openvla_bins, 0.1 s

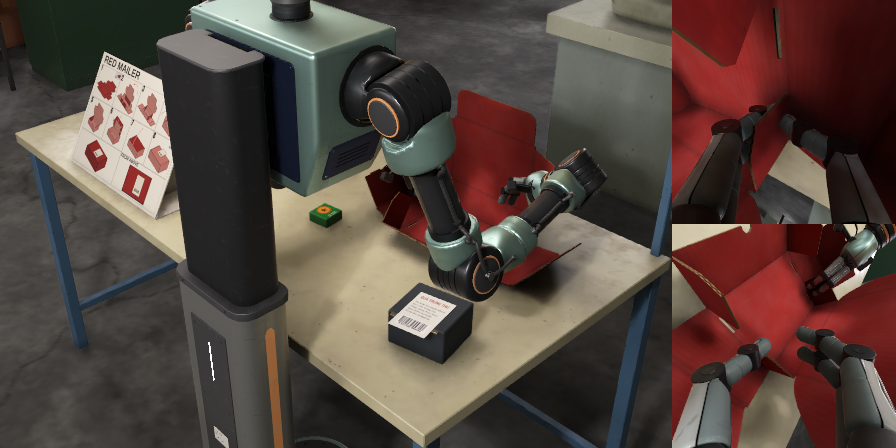R 357 -29 1783, -38 27 89, -2 -96 28, 27, tips 0 -23 146, 12 21 147, -12 21 147. L 222 -49 2020, 50 83 26, -48 2 88, 0, tips 0 4 143, 12 -8 147, -12 -10 147. Base. Camera 1048, -3 -85 -52

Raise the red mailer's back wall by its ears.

123 126 125 127 122 150 53 128 128 128 128 128 128 128 128 128 128 128 128 128 128 128 0 128 128 128 128 128 128 128 128 127 128 128 128
